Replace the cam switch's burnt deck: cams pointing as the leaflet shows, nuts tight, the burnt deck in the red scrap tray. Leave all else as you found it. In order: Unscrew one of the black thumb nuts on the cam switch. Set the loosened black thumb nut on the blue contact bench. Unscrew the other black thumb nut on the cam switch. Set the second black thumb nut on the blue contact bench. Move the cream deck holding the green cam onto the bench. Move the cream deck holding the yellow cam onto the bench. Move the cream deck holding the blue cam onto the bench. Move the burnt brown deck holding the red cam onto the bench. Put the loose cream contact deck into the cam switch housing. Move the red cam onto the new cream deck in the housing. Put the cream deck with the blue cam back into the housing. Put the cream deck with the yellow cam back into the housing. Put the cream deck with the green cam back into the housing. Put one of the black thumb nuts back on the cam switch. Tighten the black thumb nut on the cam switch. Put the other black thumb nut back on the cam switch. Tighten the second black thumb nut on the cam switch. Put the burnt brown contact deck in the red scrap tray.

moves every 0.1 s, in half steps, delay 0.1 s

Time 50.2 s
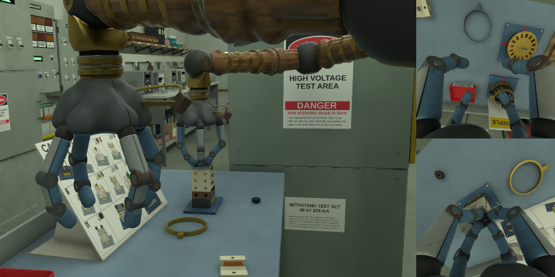C510 R494573565500600500401500487020t500480677i520500677m499519678r480499678e585498616 L464551399500600500568500427099t500559679i560500679m500441679r441500679e538490325

R502496501500406500500
R502496501500406500500
R502496501500406500500e493490496
R502496501500406500500
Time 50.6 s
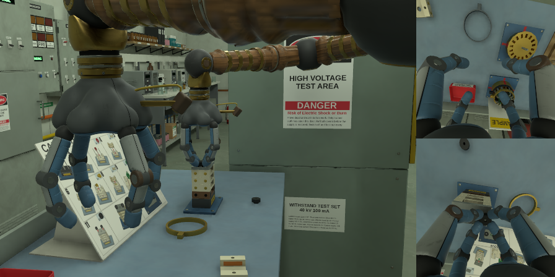C510 R494573565500600500434500425020t500480677i520500677m499519678r480499677e585496617 L464551399500600500568500427099t500559679i560500679m500441679r441500679e538490325

R502496501500406500500e493488496
R502496501499406502500
R502496501499406502500e493492496
R502496501500406500500
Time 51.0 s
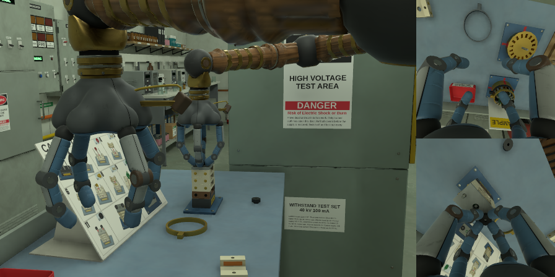C510 R494573565500600500499500400020t500480677i520500678m500520678r480499677e585493617 L464551399500600500568500427099t500559679i560500679m500441679r441500679e538490325

R502496501500406500500e493488496
R502496501499406502500
R503496499499406502500t500514492i477501486m499477486r522500487e495492497
R503496499499406502500
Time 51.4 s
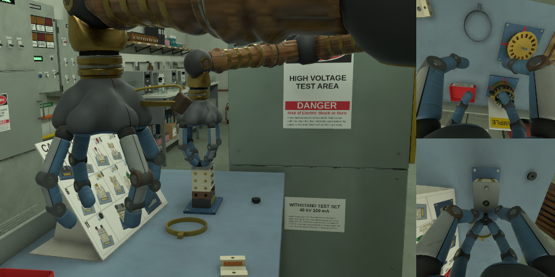C510 R494573565500600500565500424020t500480677i520500678m500520678r480499677e585491617 L464551399500600500568500427099t500559679i560500679m500441679r441500679e538490325

R502496501500406500500e495490497
R502496501500406500500
R501496498499406502500
R503496499499416502500e498494499
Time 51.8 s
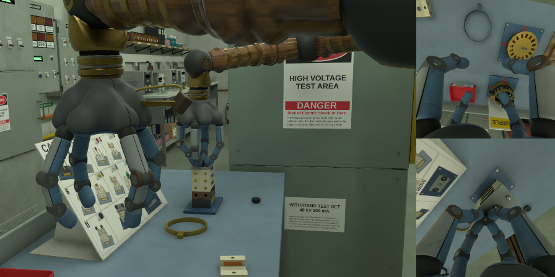C510 R494573565501600500599499486020t500480677i520500678m499520678r480499677e584489617 L464551399500600500568500427099t500559679i560500679m500441679r441500679e538490325

R503496499500450500500
R503496499500484500500
hold
hold
